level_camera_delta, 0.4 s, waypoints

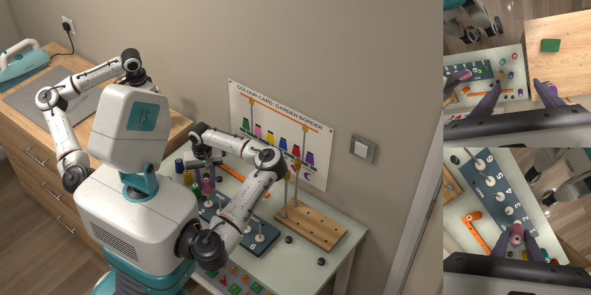R -135 1415 1231, 0 100 0, -99 0 -15, 37. L -337 1229 1418, 6 100 6, -74 0 67, 90. Base. Camera 1554, -4 70 71, 100 6 0

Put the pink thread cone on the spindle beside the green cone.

R500549500500500500464 L500500500
